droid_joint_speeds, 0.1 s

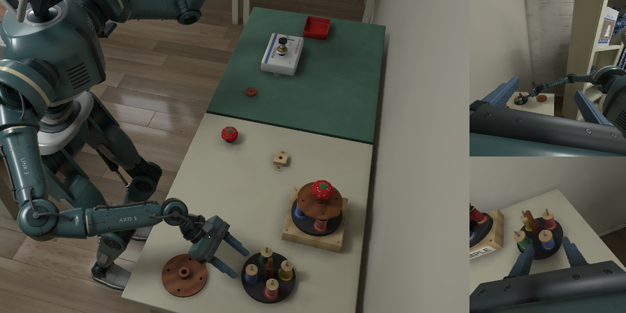R joints 53 51 -64 84 21 -46 -119, 660 -360 910, 81 -14 -57, -18 -98 0, 56. L joints 58 42 -6 107 -57 76 -33, 404 157 1335, 10 -99 -7, -97 -8 -23, 110. Torso joints 415. Base. Camera 800 -884 1947, -18 63 -76, 96 27 0

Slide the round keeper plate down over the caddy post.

[-0.45, 0.44, 0.12, 0.93, -0.56, -0.61, 0.80, 0.49, 0.00, 0.00, 0.00, 0.00, 0.00, 0.00, 0.00, 0.00, 0.000, 0.000, 0.000, 0.00]
